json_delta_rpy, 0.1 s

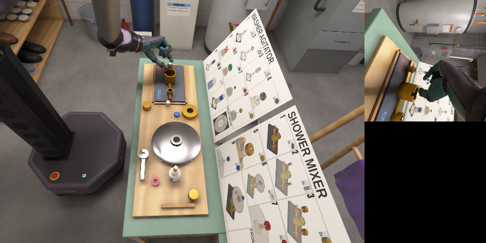R 526 59 96, 71 -32 -63, 45 89 4, 13, tips 15 27 124, 15 66 126, 7 43 74, -10 41 66, -21 39 59. Base. Camera 506 -571 668, 10 53 -84, 100 -4 9

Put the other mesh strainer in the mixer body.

{"arm": {"position": {"x": 0.1, "y": -16.2, "z": 0.9}, "rotation": {"roll": 0.6, "pitch": 0.8, "yaw": -7.2}}}
